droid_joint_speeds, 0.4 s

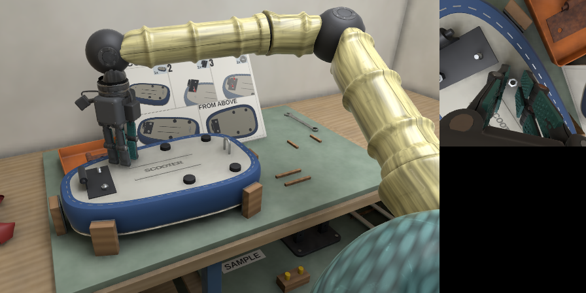R joints 122 42 69 102 -67 -86 -148, 728 -171 130, 0 1 -100, 40 -92 -1, 21. Torso joints 429. Camera 113 211 521, 57 -67 -47, -76 -65 0

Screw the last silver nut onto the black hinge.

[0.00, 0.00, 0.00, 0.00, 0.00, 0.00, 0.00, 1.00, 0.000]
